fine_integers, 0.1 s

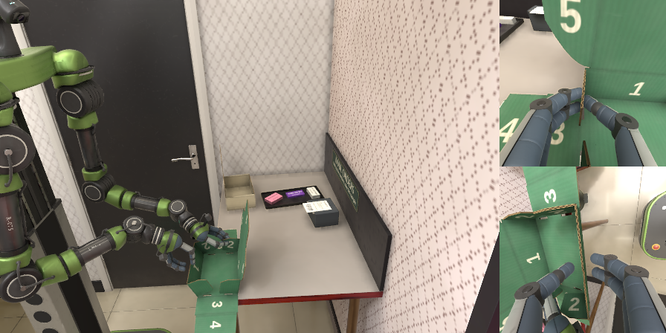R 420 -38 944, 43 1 -90, -90 -1 -43, 24, tips 0 -21 146, 12 20 147, -12 20 147. L 556 102 920, 85 0 -53, 0 -100 0, 0, tips 0 6 145, 12 -7 147, -12 -7 146. Base. Camera 693 -974 1797, -2 89 -45, 100 -2 -6
42042,-3794,94415,-19779,19595,-4417,2376,0,-2099,14568,1152,1962,14658,-1152,2012,14660,55552,10158,92034,-27450,-14,-15244,0,0,648,14455,1151,-714,14676,-1151,-732,14579,0,0,0

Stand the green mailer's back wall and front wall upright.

42267,-3903,93778,-19780,19602,-4412,1732,0,-1499,14568,1151,1462,14658,-1152,1512,14660,55639,10170,91816,-27467,-35,-15232,0,0,-1652,13155,1152,1686,13376,-1152,1368,13379,18,1,0
